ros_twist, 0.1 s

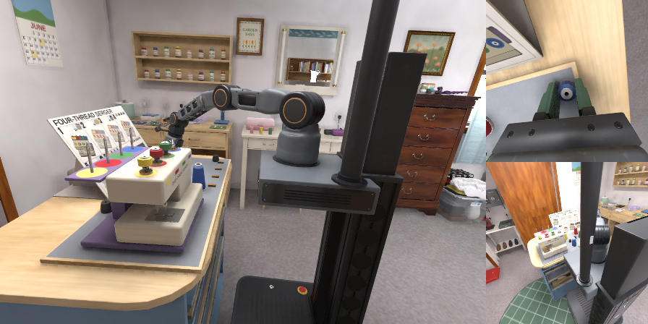R 649 -364 32, 32 -1 -95, -4 -100 -1, 28. Base. Camera 179 744 406, 8 -94 -33, -99 -10 5

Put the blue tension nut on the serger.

twist: {linear: {x: -0.051, y: 0.048, z: 0.144}, angular: {x: 0.00, y: 0.00, z: 0.00}}
gripper: {position: 0.016}
cmd_vel: {linear: {x: 0.000, y: 0.000}, angular: {z: 0.00}}
